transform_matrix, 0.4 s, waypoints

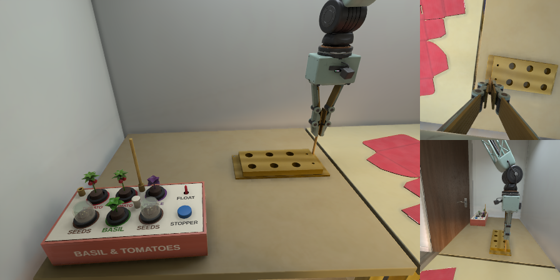R 243 -814 126, 0 0 -100, 100 0 0, 6. Base. Camera 606 -108 487, 1 -88 -48, -100 1 -4
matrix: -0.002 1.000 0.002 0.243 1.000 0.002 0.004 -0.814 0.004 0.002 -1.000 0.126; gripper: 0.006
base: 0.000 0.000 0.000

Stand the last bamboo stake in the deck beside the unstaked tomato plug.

matrix: -0.002 1.000 0.002 0.266 1.000 0.002 0.004 -0.807 0.004 0.002 -1.000 0.193; gripper: 0.000
